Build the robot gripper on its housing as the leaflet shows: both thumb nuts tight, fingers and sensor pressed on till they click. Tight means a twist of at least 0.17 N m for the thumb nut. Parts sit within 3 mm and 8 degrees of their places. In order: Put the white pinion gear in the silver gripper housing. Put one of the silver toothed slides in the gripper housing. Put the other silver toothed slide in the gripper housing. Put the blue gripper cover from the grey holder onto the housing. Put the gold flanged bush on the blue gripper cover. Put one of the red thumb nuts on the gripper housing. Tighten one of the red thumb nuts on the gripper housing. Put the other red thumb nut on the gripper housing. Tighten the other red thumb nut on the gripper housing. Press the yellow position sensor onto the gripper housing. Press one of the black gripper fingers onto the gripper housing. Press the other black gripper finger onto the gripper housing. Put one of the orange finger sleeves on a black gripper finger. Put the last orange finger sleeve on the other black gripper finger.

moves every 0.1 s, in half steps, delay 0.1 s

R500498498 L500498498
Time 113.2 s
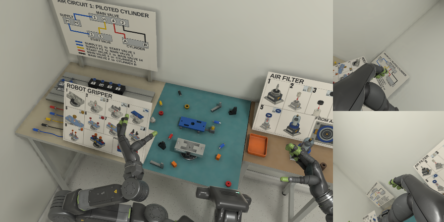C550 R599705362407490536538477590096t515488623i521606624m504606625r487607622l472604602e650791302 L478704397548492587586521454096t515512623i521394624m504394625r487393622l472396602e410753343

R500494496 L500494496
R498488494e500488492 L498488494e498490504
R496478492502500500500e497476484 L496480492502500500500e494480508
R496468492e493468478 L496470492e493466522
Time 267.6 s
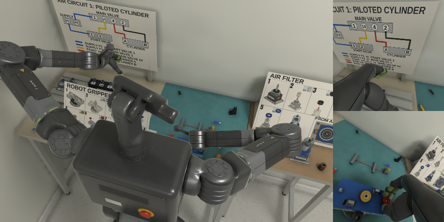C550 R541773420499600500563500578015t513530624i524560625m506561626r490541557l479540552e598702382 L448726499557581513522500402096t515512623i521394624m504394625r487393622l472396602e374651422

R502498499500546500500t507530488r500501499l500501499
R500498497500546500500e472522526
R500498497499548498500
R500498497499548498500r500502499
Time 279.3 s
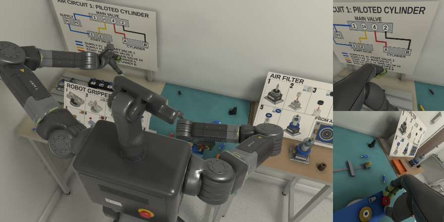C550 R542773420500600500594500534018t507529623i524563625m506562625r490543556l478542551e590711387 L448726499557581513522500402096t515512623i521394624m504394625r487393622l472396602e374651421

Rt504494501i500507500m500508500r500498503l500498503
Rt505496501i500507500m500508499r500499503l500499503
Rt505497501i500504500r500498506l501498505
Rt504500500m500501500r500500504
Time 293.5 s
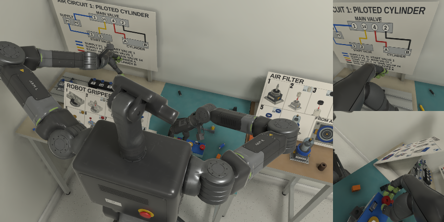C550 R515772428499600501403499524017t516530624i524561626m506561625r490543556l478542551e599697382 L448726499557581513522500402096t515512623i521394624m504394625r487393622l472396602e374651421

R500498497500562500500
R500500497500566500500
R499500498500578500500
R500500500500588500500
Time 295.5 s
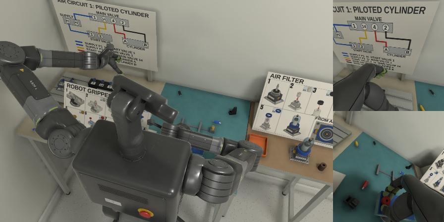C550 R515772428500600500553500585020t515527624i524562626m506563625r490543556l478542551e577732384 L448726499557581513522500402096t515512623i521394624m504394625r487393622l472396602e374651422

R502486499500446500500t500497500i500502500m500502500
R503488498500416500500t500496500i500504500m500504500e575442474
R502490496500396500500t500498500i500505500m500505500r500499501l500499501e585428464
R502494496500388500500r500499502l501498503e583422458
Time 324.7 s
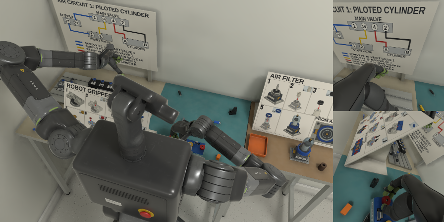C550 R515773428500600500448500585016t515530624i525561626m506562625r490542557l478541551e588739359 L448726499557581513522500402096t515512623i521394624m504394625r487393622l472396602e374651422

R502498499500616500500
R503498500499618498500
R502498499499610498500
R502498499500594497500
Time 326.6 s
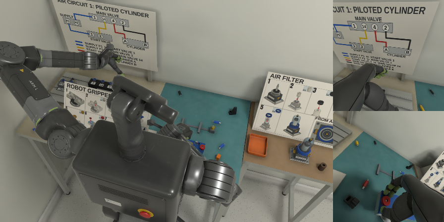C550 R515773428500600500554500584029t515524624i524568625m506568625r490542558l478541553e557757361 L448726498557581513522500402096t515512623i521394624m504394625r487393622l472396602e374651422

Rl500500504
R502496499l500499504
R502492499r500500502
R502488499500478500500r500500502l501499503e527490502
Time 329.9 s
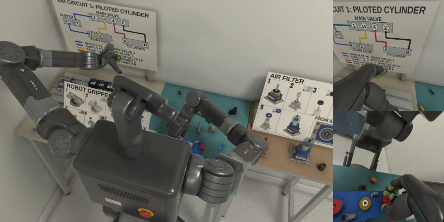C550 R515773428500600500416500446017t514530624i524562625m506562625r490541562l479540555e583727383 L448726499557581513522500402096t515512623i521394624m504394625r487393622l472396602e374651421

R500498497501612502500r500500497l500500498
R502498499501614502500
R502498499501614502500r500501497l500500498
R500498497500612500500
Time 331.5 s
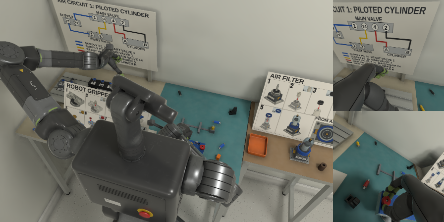C550 R515773428499600501554500584016t512531624i524561625m506562625r490543556l478542550e557757361 L447726499557581513522500402096t515512623i521394624m504394625r487393622l472396602e374651422

Rt508519494
Rt505512497i499495498m500494498
Rt501503500i500499500m500499500
Rt499499500i500501500m500501500
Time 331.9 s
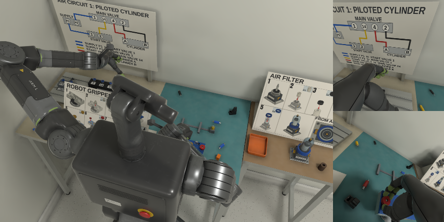C550 R515773428499600500554500584016t513530624i524561625m505562625r490543556l478542550e557757361 L448726498557581513522500402096t515512623i521394624m504394625r487393622l472396602e374651422

Rt499499500i500501500m500502500
R502500499t500499500i499502500m500502500
Rt500498500i499502500m500503500
Rt501496500i500506500m500505500r500499502l500499501
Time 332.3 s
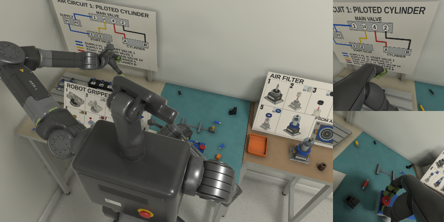C550 R515773428500600500554500584022t512527625i523564626m506565625r490543556l478542550e557757361 L448726498557581513522500402096t515512623i521394624m504394625r487393622l472396602e374651422

Rt502496500r501497503l501498505
Rt502498500r500498506l500499504
Ri500501500m501501500r500499504l501498504
Rl501499504
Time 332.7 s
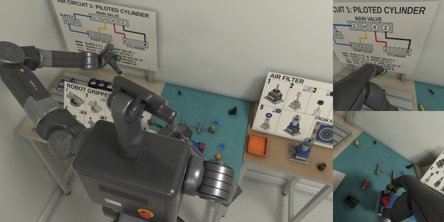C550 R515773428500600500554500584030t514524625i524569626m506569625r490540561l478540555e557757361 L448726498557581513522500402096t515512623i521394624m504394625r487393622l472396602e374651421

R502496499r500500502l501499504
R502492499500492500500r500500502
R502486499500466500500r500500502e537486500
R502486499502438499500r500500502l500500501e570474493
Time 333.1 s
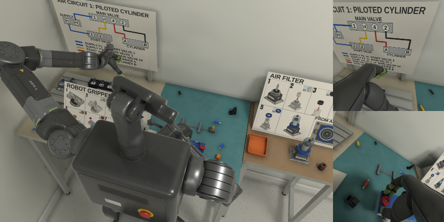C550 R515771428500600500546500589030t514524625i524569626m507569625r490540563l479539559e560756361 L447726499557581513522500402096t515512623i521394624m504394625r487393622l472396602e374651421

R502488499500410500500r500500502e598458484
R502490499500390500500r500500502e611444482
R502492499501382502500e610432487
R500496497500382503500
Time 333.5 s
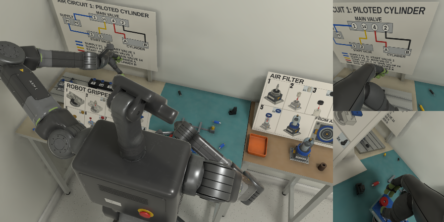C550 R515770428501600500477500597030t514524625i524569626m507569625r490540566l479539559e581746359 L448726498557581513522500402096t515512623i521394624m504394625r487393622l472396602e374651422

R500496497500384503500
R502496499500382503500
R503496500500386503500
R503496500501388504500
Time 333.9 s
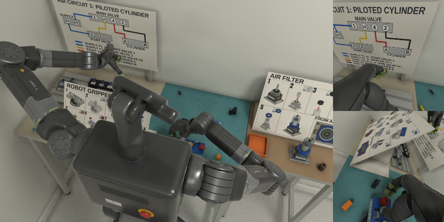C550 R515770427502600500413502550030t514524625i524569626m507569625r490540566l479539559e592732365 L448725499557581513522500402096t515512623i521394624m504394625r487393622l472396602e374651421

R500496500501386504500e484474565
R499498498500384503500
R499500498498382501500
R499504498500386500500
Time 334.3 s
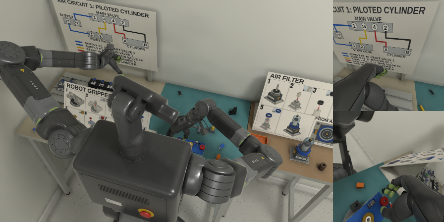C550 R515770428500600500407500462030t514524625i524569626m507569625r490540566l479539559e587727380 L448726499557581513522500402096t515512623i521394624m504394625r487393622l472396602e374651422

R499510498500400500500
R500514497500424500500
R502510496500458500500
R502504496t501504500i500496500m500496500
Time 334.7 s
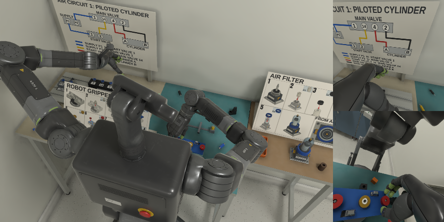C550 R515773428500600501433500426029t514524625i524569626m507569625r490540566l479539559e578725390 L447726499557581513522500402096t515512623i521394624m504394625r487393622l472396602e374651421

R502500496499498498500t501506500i500494500m500495500
Ri500494500m500495500
R500498500500500500500t500502500i500494500m500494500
Rt500500499i500494500m500494500
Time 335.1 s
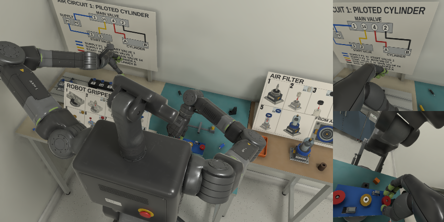C550 R515773428500600500434500425020t515528625i524563626m507563626r490540566l479539559e577725390 L448726499557581513522500402096t515512623i521394624m504394625r487393622l472396602e374651421

Rt500502499i500498499m500499499
Rt501515496i498493497m499495497r500500499l500501499
Rt503527491i498489495m499490494r500500497l501500497
Rt504532487i497485494m499486493l501501497
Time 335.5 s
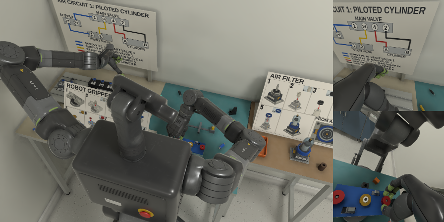C550 R515773428500600500434500425017t515530624i524562625m506562625r490540565l479539558e577725390 L448726499557581513522500402096t515512623i521394624m504394625r487393622l472396602e374651421

R500496497500506500500t504530488r500500497
R500496497500514500500i497485494r500500497l501500498
R500496497500526500500l500500498
R500496497501538502500r500500497l500500498
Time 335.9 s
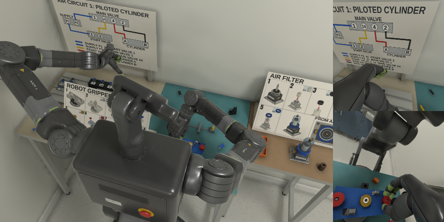C550 R515773428500600500427500432015t513531624i524561625m506562625r490540561l479540555e579726389 L448726499557581513522500402096t515512623i521394624m504394625r487393622l472396602e374651421

R499496498501548502500
R499496498500554500500t507530488r500501497l500501498
R499496498500556500500
R500496500501556502500
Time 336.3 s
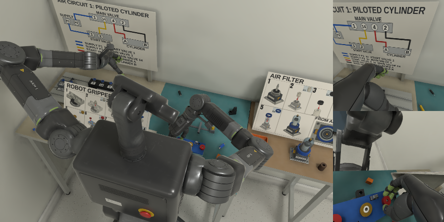C550 R515773428500600500408500462015t511531624i524560625m506562625r490541558l478541553e584728381 L448726499557581513522500402096t515512623i521394624m504394625r487393622l472396602e374651421

R500496500501558502500t510530488m499485493r500501498l500501498e529504458
R500498497500558500500
R500498497500556500500t512529488i496485495m500488495
R500496497501552502500r499502499
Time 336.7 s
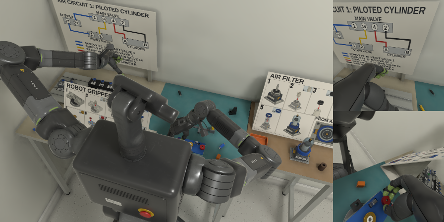C550 R515773428500600500400500501014t510531624i525560625m506561624r490542556l478542551e590729373 L448726499557581513522500402096t515512623i521394624m504394625r487393622l472396602e374651421

R500496500501532502500
R500498500t513530488i497485494m499486493
hold
hold
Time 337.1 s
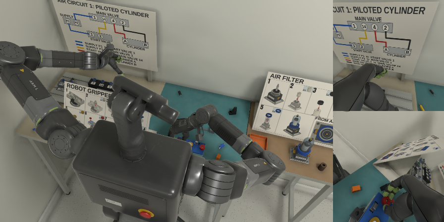C550 R515773428499600500401499515014t511531624i525560625m506561625r490543556l478542551e591730370 L448726498557581513522500402096t515512623i521394624m504394625r487393622l472396602e374651422

Rt513529488i497486494m499487494
Rt506514496i498493498m500494498
Rt499500500i499500500m501500500
Rt500499500i499501500m500501500
Rt500499500i500502500m500502500
Rt501499500i500502500m500502500
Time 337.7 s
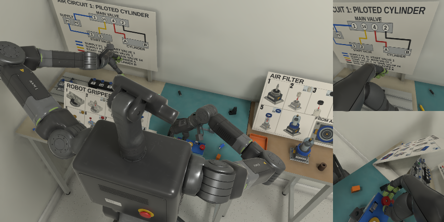C550 R515773428499600500401499515019t510528624i525562625m506563625r490543556l478542551e591730370 L448726499557581513522500402096t515512623i521394624m504394625r487393622l472396602e374651422

Rt501498500i500503500m500503500
Rt503495500i499507500m500505500r500499502l500499501
Rt504496500r500498506l501498505
Rt503498500i499504500r500499504l500499504
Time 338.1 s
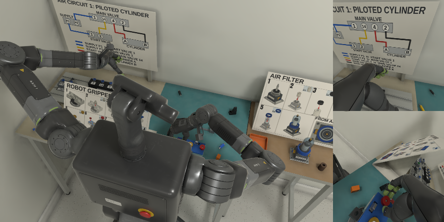C550 R515773428499600500401499515027t512525624i524567625m506567625r490542557l478541552e591730370 L448726499557581513522500402096t515512623i521394624m504394625r487393622l472396602e374651422

Rt502500500r501497504l500499503
R500496497t501501500r500498504l501498503
R500494497
R500494497500484500500r500500502l501499502
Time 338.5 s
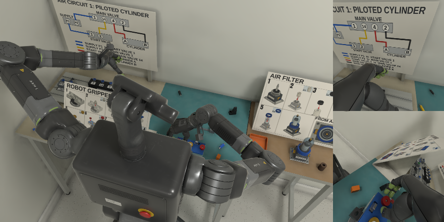C550 R515772428499600500401499515029t514525624i524569625m506569625r490539564l479538557e591730370 L448726499557581513522500402096t515512623i521394624m504394625r487393622l472396602e374651422

R503496498500460500500r500500502l500500501
R502498499500432497500r500501502l500501501
R500498497500410497500
R499498498500408500500l500501501
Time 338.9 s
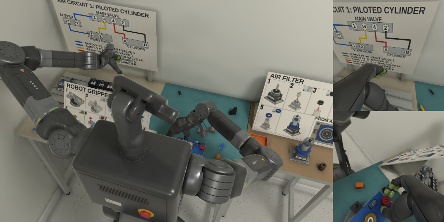C550 R515772428500600501404501472029t515525624i524569625m506569625r490540566l479539559e586728379 L448726499557581513522500402096t515512623i521394624m504394625r487393622l472396602e374651422

R500500497498422501500
R500502497500446500500
R502502496i500499500
R503500498500494500500t500504500i500495500m500495500
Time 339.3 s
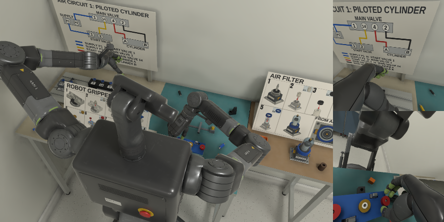C550 R514773428500600500423500437029t515525624i524569625m506569625r490540566l478539559e580726387 L447726499557581513522500402096t515512623i521394624m504394625r487393622l472396602e374651421

hold
Rt500504500i500495500m500495500
Rt500504500i500495500m500495500
Rt500499500i500495500m500495500
